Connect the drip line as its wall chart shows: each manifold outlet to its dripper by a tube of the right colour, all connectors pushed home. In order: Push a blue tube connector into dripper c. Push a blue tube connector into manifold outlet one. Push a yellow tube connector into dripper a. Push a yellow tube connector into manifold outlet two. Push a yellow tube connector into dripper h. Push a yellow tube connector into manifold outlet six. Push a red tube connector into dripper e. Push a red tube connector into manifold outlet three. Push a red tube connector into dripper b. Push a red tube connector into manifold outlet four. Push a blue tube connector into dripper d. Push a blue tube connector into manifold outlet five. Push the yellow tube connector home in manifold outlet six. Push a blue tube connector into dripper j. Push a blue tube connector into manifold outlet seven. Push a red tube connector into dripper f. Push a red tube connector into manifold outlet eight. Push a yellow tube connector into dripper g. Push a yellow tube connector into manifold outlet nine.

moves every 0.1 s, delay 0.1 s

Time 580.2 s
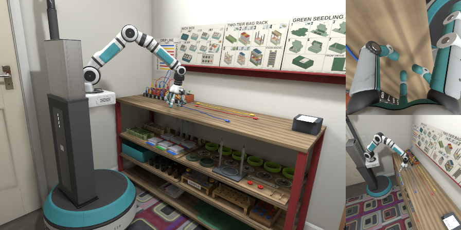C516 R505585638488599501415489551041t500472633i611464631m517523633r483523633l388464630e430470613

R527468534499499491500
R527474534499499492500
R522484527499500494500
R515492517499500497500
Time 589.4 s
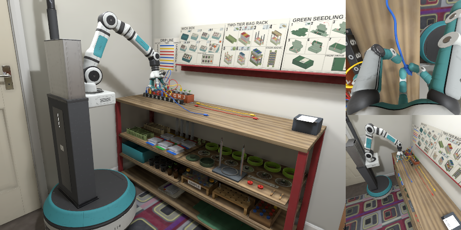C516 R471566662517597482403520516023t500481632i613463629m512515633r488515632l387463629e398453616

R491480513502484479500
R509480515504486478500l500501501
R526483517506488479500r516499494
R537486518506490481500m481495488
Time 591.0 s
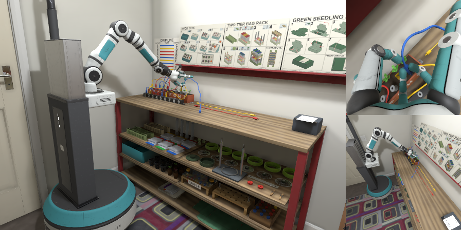C516 R529556702584544533465589470022t500482633i613463629m512515633r488515633l387464629e415465630

R516514507500495496500m478495486r519499492
R509510502
R505505499m478495485
hold
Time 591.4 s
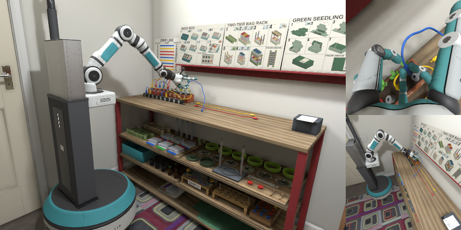C516 R533560705584541536470590468022t500482633i613463629m512515633r488515633l387464629e420470632

hold
hold
Rm477494484r520499491
hold
R501501498
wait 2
R500501497501500497500t500500501m476494484r521500491
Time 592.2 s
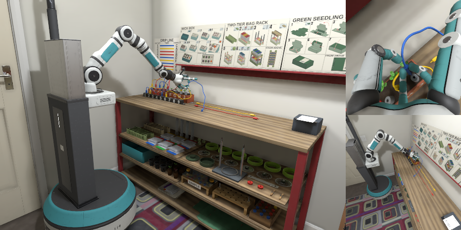C516 R533560705584541536470590468022t500482633i613463629m512515633r488515633l387464629e420470632

R498501496503500494500m476494483
R496501496504501491500
R496500496505501489500t500499500
R496501497505500491500t500499499
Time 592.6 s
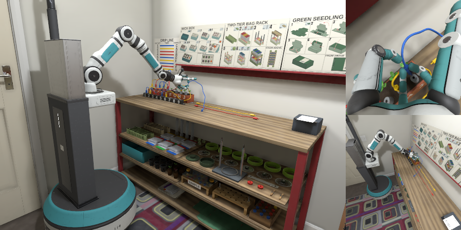C516 R532560704588531537479594472022t500482633i613463629m512515633r488515633l387464629e421471633

R497501497503500493500r522500490
R498500498502500496500m475494482
hold
hold
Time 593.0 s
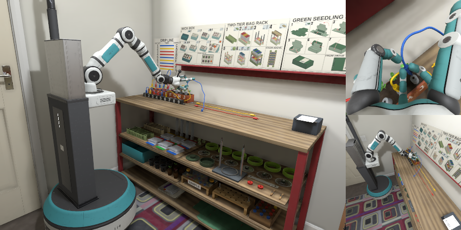C516 R531560703590522538487596476023t500481632i613463629m512515633r488515633l387464629e421472634

hold
Rt500501500
Rm474494481
Rr523499489
R500500499
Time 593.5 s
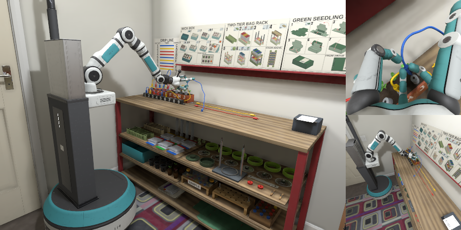C516 R531560703590522538487596476023t500481632i613463629m512515633r488515633l387464629e421472634

hold
hold
Rm474494480
R500502498r524499489
R500509498m473494480
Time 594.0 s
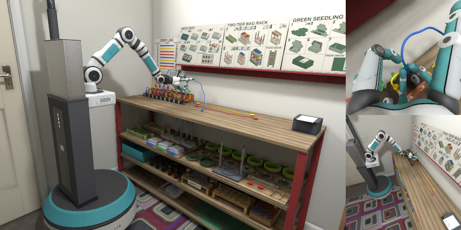C516 R531560703590522538487596476023t500481632i613463629m512515633r488515633l387464629e421472634

R500516498
R500514498m473493479
R500508498r524500488
R500505498
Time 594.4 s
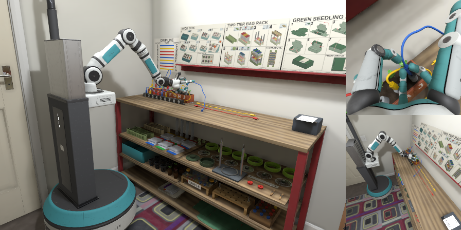C516 R531565703590522538487596476023t500481632i613463629m512515633r488515633l387464629e423474636

R500505499r525499488
Rr525500488
hold
Rm472494478
hold
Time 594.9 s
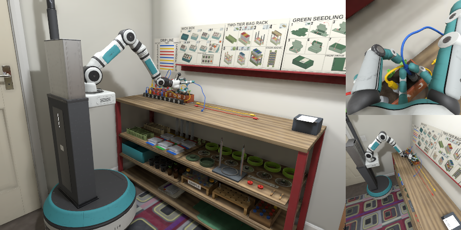C516 R531565703590522538487596476022t500481633i613463629m512515633r488515632l387464629e424475636

Rr526500488
R499503497498500503500
R498503497496500506500t500501500
R498505497496500508500m471494478
R497506497496499508500r526501488
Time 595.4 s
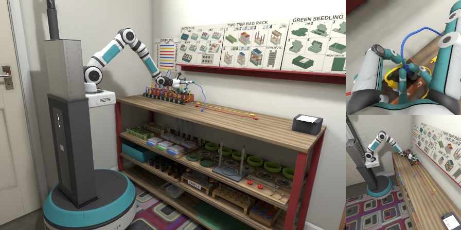C516 R530566703588529537481594472021t500482632i613463629m512515633r488514632l387464629e422473635

R497507497
R498507499t500500501r527502488
R499508499499500502500m471495478
R501508498
